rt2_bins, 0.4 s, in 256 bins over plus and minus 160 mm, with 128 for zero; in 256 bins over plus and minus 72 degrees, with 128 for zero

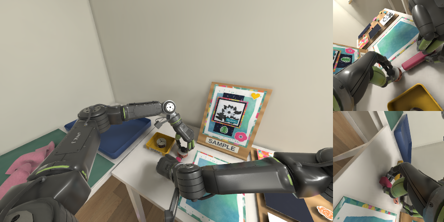R 355 161 21, 49 -3 -87, 6 100 0, 20, tips 15 29 124, 24 64 125, 6 64 125, -10 43 56, -22 42 51. L 483 150 47, 1 0 -100, 11 99 0, 18, tips 15 -29 124, 24 -62 125, 6 -62 125, -10 -42 56, -22 -42 51. Base. Camera 102 45 495, 76 40 -51, 47 -88 0

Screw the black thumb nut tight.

0 128 128 128 128 128 128 240 128 128 128 128 128 128 128 128 128 128 128 128 128 128 128 128 127 128 128 128 47 246 128 128 128 128 128 128 128 128 128 128 128 128 128 128 128 128 128 128
